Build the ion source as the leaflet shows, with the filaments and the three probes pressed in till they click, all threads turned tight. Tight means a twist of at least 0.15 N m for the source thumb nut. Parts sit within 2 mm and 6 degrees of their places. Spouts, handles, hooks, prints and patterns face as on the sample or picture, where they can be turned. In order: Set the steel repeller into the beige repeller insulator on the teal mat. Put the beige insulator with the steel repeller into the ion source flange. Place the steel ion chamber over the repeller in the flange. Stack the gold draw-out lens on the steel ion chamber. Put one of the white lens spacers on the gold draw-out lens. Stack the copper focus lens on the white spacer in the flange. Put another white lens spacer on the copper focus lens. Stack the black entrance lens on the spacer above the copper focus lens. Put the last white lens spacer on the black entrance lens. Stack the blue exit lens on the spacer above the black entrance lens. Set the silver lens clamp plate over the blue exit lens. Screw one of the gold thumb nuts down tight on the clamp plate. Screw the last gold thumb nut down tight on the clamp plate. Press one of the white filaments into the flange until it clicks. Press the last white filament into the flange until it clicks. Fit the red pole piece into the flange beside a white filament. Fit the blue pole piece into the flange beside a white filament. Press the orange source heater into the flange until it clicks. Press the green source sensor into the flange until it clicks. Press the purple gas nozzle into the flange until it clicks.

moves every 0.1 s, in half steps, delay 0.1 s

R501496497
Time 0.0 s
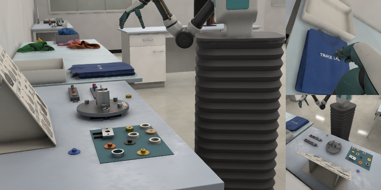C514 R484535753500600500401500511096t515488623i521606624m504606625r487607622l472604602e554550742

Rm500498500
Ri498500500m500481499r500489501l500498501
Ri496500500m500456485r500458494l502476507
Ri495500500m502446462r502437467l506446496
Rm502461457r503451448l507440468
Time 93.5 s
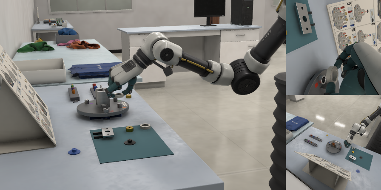C514 R478579552466585541423500437017t517524607i517569608m507544567r490542560l479540554e584565558

R444464594501542502500i501495498m500501498
R449474586503540501500t501505498m500501498r500501498l500501498
R454490576502536499500m500501498r500501498
R465512555500526500500
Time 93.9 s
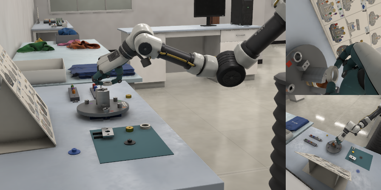C514 R466573573480584550407499463017t517525606i517568607m507545564r490542558l478541552e572557557

R479532531501514502500
R494536510
R503522501
R503504498t500503499i500496499
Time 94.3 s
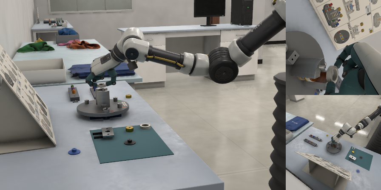C514 R461578581486585552403500475017t517525606i518568607m507545563r490543556l478542551e567555554

Rt500501499i500498499m500499501r500499501l501499501
Rm500499503r500499502l501499502
Rm500499503r500499503
R502500496501500497500m500500503l500500502
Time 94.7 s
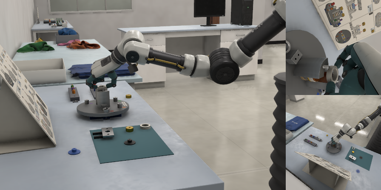C514 R461579581486584552403499475017t517525606i517569607m507544564r490542557l479541552e567555554

R502502496
R503504498501500497500
R503504498
R503502498
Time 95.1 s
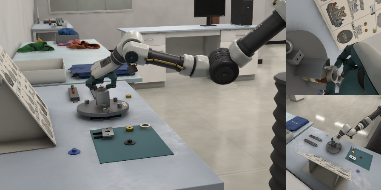C514 R461580581487584552403501475017t517525606i517569607m507544567r490542560l478541554e567555553

R502500499
hold
hold
R503496498
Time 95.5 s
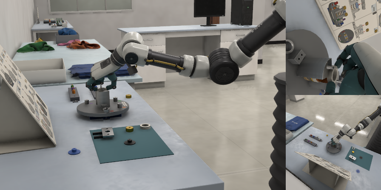C514 R461581581488584552403501475017t517525606i517569607m507544567r490542560l478541554e567555553

hold
R503496501
hold
R503498501
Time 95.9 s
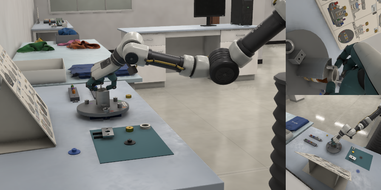C514 R461581581488584552403501475017t517525606i517569607m507544567r490542560l478541554e567555553

R502498499
hold
hold
hold
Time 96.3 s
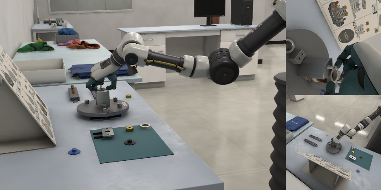C514 R461581581488584552403501475017t518525606i517569607m507544567r490542560l478541554e567555553

hold
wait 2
R504496500
hold
hold
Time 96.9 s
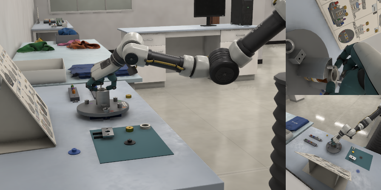C514 R461581581488584552403501475017t518525606i517569607m507544567r490542560l478541554e567555553

hold
R502508499
R502522499
R503526498t498501500r500500501l501499501
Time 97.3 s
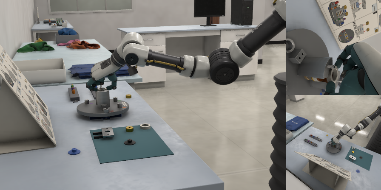C514 R461582581487584552403501475017t518525606i517569607m507544567r490542560l478541554e567555553

R502516499
R502506499
hold
hold
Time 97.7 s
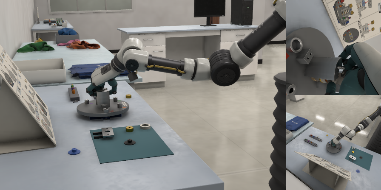C514 R461586581488584552403501475017t516525606i517569607m507544567r490542561l479540555e568556553

Rt500501500i500498500
Ri500499500
Rt500499500i500501500
Rt500497500i500503500
hold
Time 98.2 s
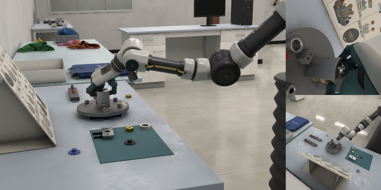C514 R461586581488584552403501475018t516524607i517570607m507544567r490542561l479540555e568556553

hold
Rm500499503r500500502l500500502
Rm500499505r500498503l500499502
R503492498m500500505r500498503l500499503
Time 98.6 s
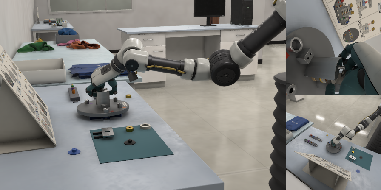C514 R461586581488584552403501475021t516521607i517572607m507544569r490541562l479540556e568556553

R503480498r500499503l500500502
R503464498m500500502l500500502
R502444499497498499500
R504434495496494498500r500500501
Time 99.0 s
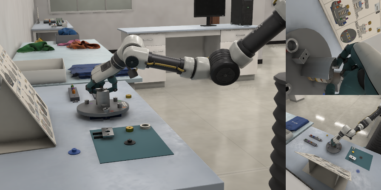C514 R461583581488584552403501475021t516521607i517572607m507544573r490540565l478539559e567556553

R514442468491490496500
R527466435487488494500
R536494409487488494500
R541516397487488494500
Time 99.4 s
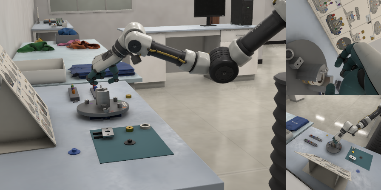C514 R464574573487588546405502469021t516521607i517572607m507544574r490540566l478539559e567554555

R543530388487488494500
R542530391487488494500
R542530391487488494500
R541530392485488495500
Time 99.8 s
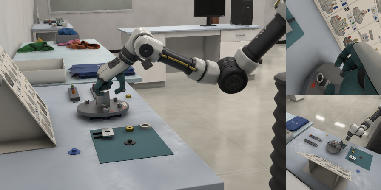C514 R471579555487591539408503462021t516521607i517572607m507544574r490540566l478539559e572562548

R541530392485488495500
R542530394487488494500
R542530391487486494500
R542530391487486494500
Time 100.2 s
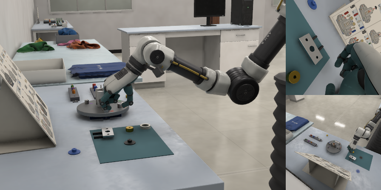C514 R479586531487595528412502453021t516521607i517572607m507544574r490540566l478539559e578568537

R541530392488488495500
R540528395488488495500
R537528406488490495500
R530520422491490496500
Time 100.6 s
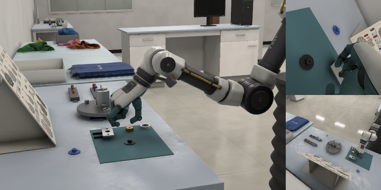C514 R487593510489598519416501446021t516521607i517572607m507544574r490540566l478539559e584573523

R519510454493494497500
R508502482
hold
hold
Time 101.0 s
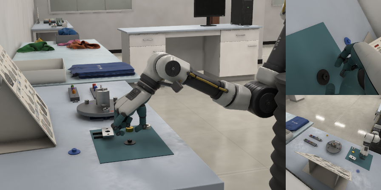C514 R490595502490598515418500443021t516521607i517572607m507544574r490540566l478539559e587574516

hold
R502506496t501505500i500495500
R502516496
R502522496i500495500
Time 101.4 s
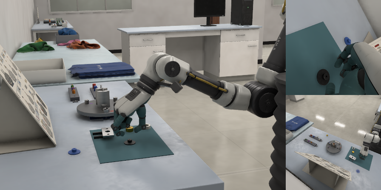C514 R490596502490598515418500443018t517524607i517569607m507544574r490540566l478539559e587574516

R502520499t500502500i500495500
R502518499i501495500
R502516499t500502500
Rt500503500
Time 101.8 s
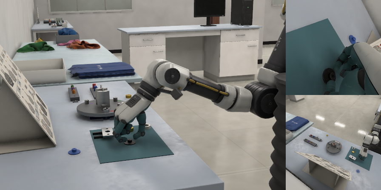C514 R490601502490598515418500443011t517527607i518563608m507544574r490540566l478539559e588574516

R502502499t501504500
Rt500501499i500498499
Rt500502499i499500500
Ri500498500
Rt501504499i501496499m500500497r500500497l501501498
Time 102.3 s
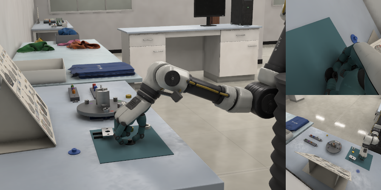C514 R490602502490598515418500443007t518530606i518562607m507544574r490540566l478539559e589574516

Rt501506497i501493497
Rt501507497i501493497m500500497r500500497l501501497
Rt500506498m500500497r500500497
Ri501494498m500500497r500500497l500500498
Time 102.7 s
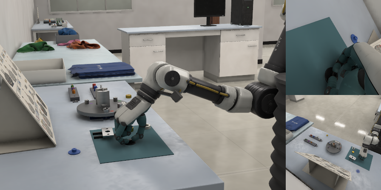C514 R490602502490598515418500443002t518534605i518558606m507544570r490540563l479540556e589574516

Rt500506498i501493498m500500497r500500497l500500498
Ri501493497m500500497r500500497l500500498
R502496499t500507497m500500497l500501498
R502494499
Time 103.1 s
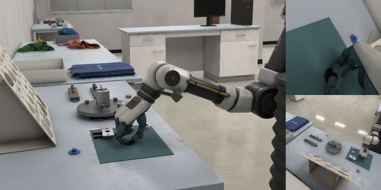C514 R490602502490598515418500443001t518535606i518558607m507544566r490540559l479540554e589574516

R502490499i502492496m500501497r500501498l500501498
R500486504500502500500
R497478514t500505498i501493497l500501498
R486470536501506502500t499504498i500495497r499501499
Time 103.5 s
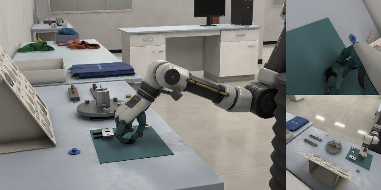C514 R489600503490598515418500443002t518535606i519558608m507545563r490541557l478541552e588574516

R478462564501508502500
R471456587500512500500t500504498r500502499
R464450600500512500500
R463448601500514500500
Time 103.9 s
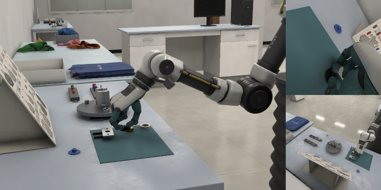C514 R485594516491598516414500448002t518534606i518558608m507545563r490542556l478542551e584573526

R463448601500514500500
R464450600500514500500
R464448603500514500500
R464448603501514502500
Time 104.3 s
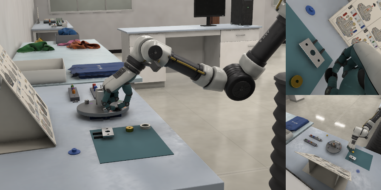C514 R477585536492598516410500456002t518534606i518558608m507545563r490543556l478542550e576566542

R464446603501514502500
R464448603501514502500
R464448603500514500500
R464450603500514500500
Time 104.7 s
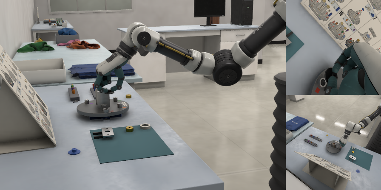C514 R471576554493598517407500464002t518534606i518558608m507545563r490543556l478542550e570557555

R465452602501514502500t500505498i501494496
R468472591501512502500t500506498i501493496
R476508573501510502500t500507497
R486538543
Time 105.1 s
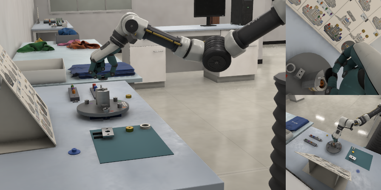C514 R463569575495598517404500473002t518534606i518558608m507545563r490543556l478542550e563546562

R495554519i502491495
R500542504
R503522498
Rt500505498i501494496
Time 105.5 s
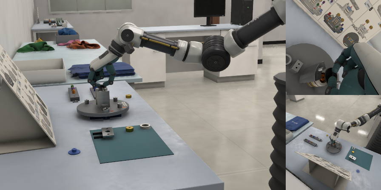C514 R461578580495598517403500475002t518534606i519558608m507545563r490543556l478542550e563545561

Rt500504499i500495497
Rl500500501
Ri501495497r499500501
R503500498
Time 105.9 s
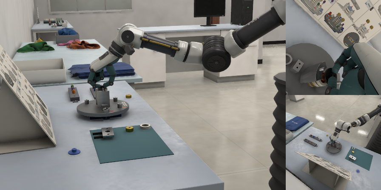C514 R461578580495598518403500475002t517534607i518558608m507545563r490543556l478542551e563546561

R503504498
R503506498t501505498r500501499
R502504499
R502502499i501494497
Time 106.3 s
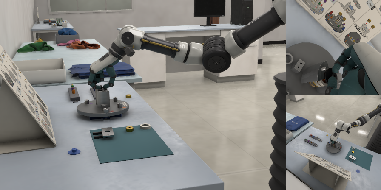C514 R461580580495598518403500475002t518534607i518558608m507545563r490543556l478542551e563546561

hold
R503496498
Rt500506497
Ri501494496l501500499
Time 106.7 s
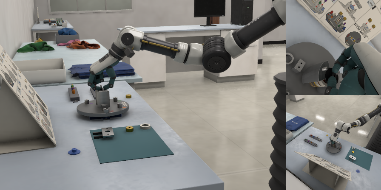C514 R461581579495598518403500475002t518534607i518557608m507545563r490543556l478542551e563546561

hold
R503496498
R503504498
R503512498
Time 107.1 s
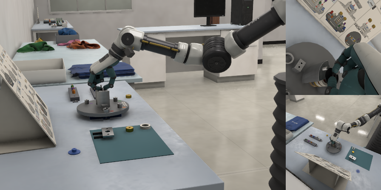C514 R461581579495598518403500475002t518534606i518558608m507545563r490543556l478542551e563546561

R503514498
R502508499
R501502497500500500500
hold
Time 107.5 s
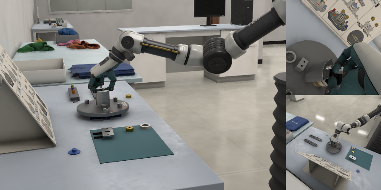C514 R461583580495598518403500475002t518534606i518558608m507545563r490543556l478542551e563547560

R503498498
Rt500504498i501495497
Rt500503499i501496498m500500501r500499501l500499501
Rt500502499i500498499
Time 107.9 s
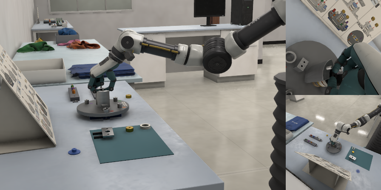C514 R461583579495598518403500475002t518534606i518558607m507545563r490543556l478542551e563547560

Rt500501500i500500501m500500499r500501500l500501500
Rt500498500i500502500m500500499r500501499l500501499
Rt500495501i499504500
Rt499489500i498512499m500499503r500499502l501499502
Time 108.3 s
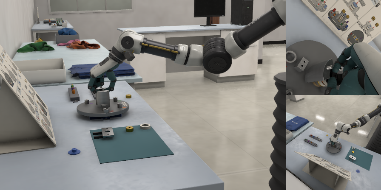C514 R461584580495598518403500475003t518533606i518558608m507545563r490543556l478542551e563547560

Rt499489500i498515500m500499507r500498505l500499502
Ri498513500m500499508r500499504l501498505
Ri500504500m499500506r500498506l501497504
Rm499500504r500499505l501498505
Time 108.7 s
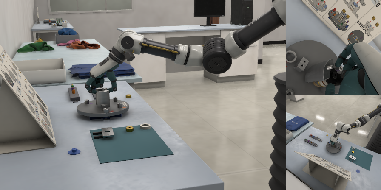C514 R461584580495598518403500475022t517521607i516573608m507543569r490542560l478541553e563547560

Ri500498500m500500503r500499505l500499504
Rr500500502
Rr500500501
R503486498t500501500
R503472498
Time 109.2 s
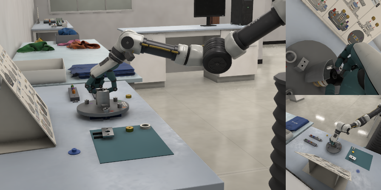C514 R461584579495598518403500475022t517520607i517573607m506543574r490540565l478539559e563547560

R503448498500504500500
R502424496502508499500
R518426483504512500500
R541456455504516500500
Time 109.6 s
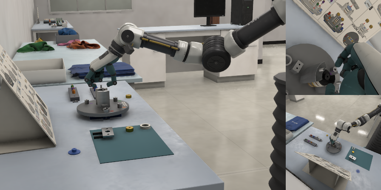C514 R461576579496598518403500477022t517521607i517573607m506543574r490540566l478539559e562545561

R564500432504518500500
R575530418504518500500
R576548417504516500500
R575554416504516500500
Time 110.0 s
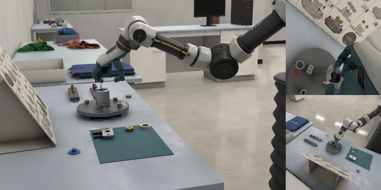C514 R471573569498598522401500488022t517521607i517573607m506543574r490540566l478539559e570554560

R575554416503516501500
R575552418503516501500
R576554417503514498500
R575552418504514500500
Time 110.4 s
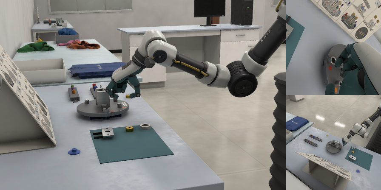C514 R485584553499597524400500499022t517521607i517573607m506543574r490540566l478539559e583567550

R569548424504514500500
R559540435504512500500
R542528454502508499500
R522512475
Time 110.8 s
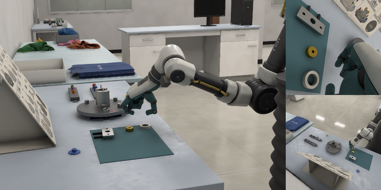C514 R497593540501597526400500507022t517521607i517573607m506543574r490540566l478539559e594577533

R508502493500502500500
hold
hold
hold
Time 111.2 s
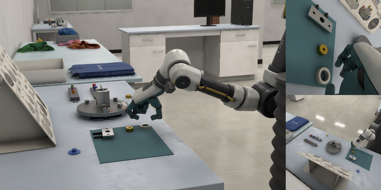C514 R501596536502596527400500510022t517521607i517573607m506543574r490540566l478539559e597578529

hold
hold
R501498497
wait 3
R503510498
R502522496500498500500
R503530498
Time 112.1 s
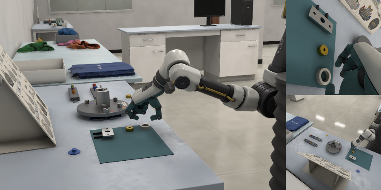C514 R501596535502596527400500510022t517521607i517573607m506543574r490540566l478539559e597578529

R503526498
R503518498
hold
hold
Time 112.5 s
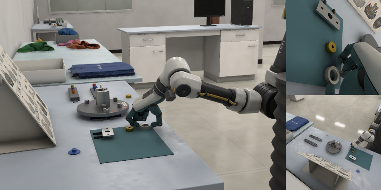C514 R501602535503596526400500509022t517521607i517573607m506543574r490540566l478539559e599578529

hold
Rt501505500i501495500
hold
Rt500504500i500495500
Rt499499499i500499499
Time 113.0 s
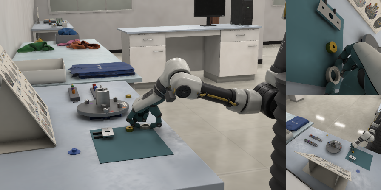C514 R501602535502596526400500509017t517524607i517570608m506543574r490540566l478539559e600578529

Rt500502498i501497498m500500498r500500498l501501499
Rt500504498i501496498m500500497r500500497l501501497
Rm500500497r500500497
Rt500505499i500495499m500500497r500500497l501500497
